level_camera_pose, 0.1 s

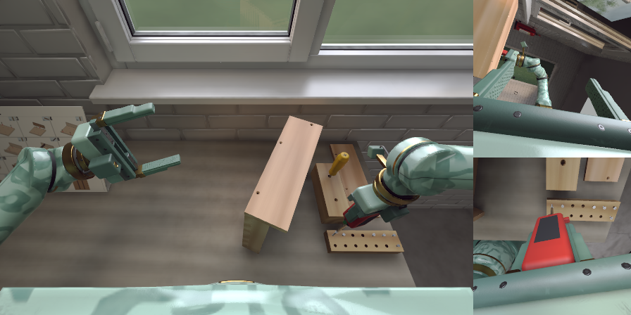R 290 494 184, 0 100 0, 97 0 25, 42. L -133 299 251, 96 -12 25, -16 -98 14, 110. Base. Head 0 55. Camera 704, 0 82 57, 100 0 0
R572624296500600500597500525042 L467575313596488525484402514110 B500500500 E500500

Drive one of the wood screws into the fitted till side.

R572620296500600500597500525031
